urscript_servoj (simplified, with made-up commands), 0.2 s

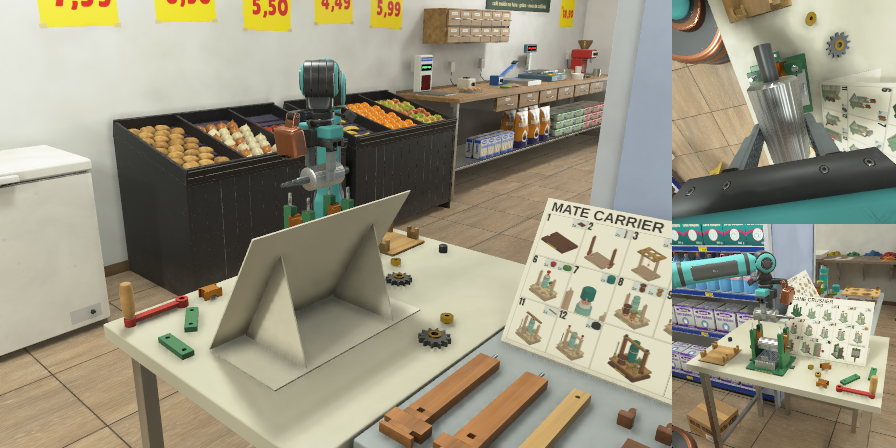R joints 27 6 81 0 93 42, 644 -298 1075, 0 0 -100, 93 36 0, 55. Base. Camera 1889 -863 1401, -85 42 -31, 44 90 0
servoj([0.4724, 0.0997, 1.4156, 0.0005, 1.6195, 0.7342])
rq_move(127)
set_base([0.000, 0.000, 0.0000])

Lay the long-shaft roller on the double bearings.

servoj([0.4874, 0.1082, 1.4523, -0.0005, 1.5744, 0.7192])
rq_move(150)
set_base([0.000, 0.000, -0.0001])
